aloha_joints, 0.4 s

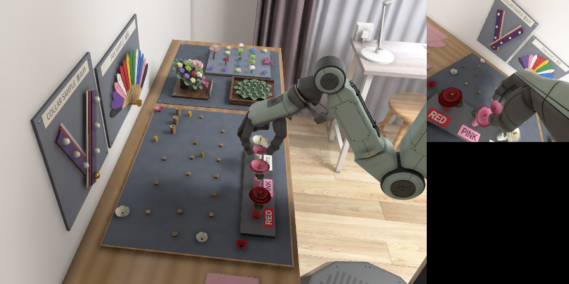R joints -13 0 143 6 -103 -5, 464 129 170, 4 2 -100, 93 37 4, 32, tips 19 30 148, 31 80 150, 8 81 151, -13 51 69. Torso joints 619. Base. Camera 204 868 809, 37 -68 -63, -86 -50 4
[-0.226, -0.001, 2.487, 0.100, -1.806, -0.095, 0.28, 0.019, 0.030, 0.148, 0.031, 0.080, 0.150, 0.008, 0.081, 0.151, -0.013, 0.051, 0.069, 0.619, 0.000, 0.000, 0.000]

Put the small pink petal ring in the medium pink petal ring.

[-0.223, -0.004, 2.510, 0.103, -1.836, -0.095, 0.15, 0.019, 0.036, 0.147, 0.030, 0.079, 0.149, 0.008, 0.077, 0.150, -0.013, 0.050, 0.070, 0.619, 0.000, 0.000, 0.000]
